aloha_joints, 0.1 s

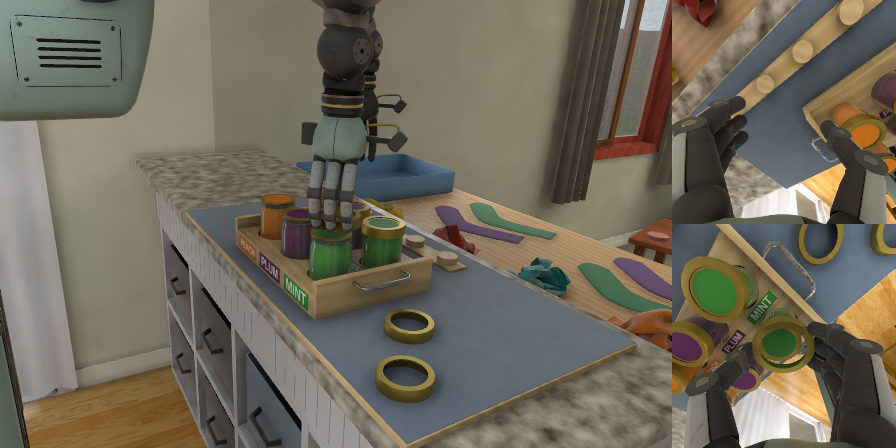R joints 106 31 -114 129 -69 1 -40, 390 -125 156, 0 0 -100, -71 -70 0, 66, tips 0 -43 145, 23 35 146, 0 41 147, -23 34 146. L joints 113 14 -136 80 -53 28 -159, 620 149 164, 0 0 -100, -72 -70 1, 86, tips 0 53 145, 23 -51 146, 0 -51 147, -23 -51 146. Torso joints 839. Camera -21 -736 399, 52 78 -34, 84 -54 4
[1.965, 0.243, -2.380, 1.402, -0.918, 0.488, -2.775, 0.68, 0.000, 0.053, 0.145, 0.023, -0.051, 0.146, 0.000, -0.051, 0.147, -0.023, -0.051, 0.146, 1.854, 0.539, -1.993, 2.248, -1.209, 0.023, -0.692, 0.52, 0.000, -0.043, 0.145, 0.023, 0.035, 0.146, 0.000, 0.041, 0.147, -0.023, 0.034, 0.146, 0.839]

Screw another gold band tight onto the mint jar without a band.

[1.965, 0.243, -2.379, 1.404, -0.918, 0.488, -2.774, 0.69, 0.000, 0.054, 0.144, 0.023, -0.051, 0.146, 0.000, -0.051, 0.147, -0.023, -0.051, 0.146, 1.835, 0.504, -2.004, 2.231, -1.194, 0.004, -0.912, 0.40, 0.000, -0.023, 0.142, 0.023, 0.023, 0.144, 0.000, 0.025, 0.145, -0.023, 0.024, 0.145, 0.840]
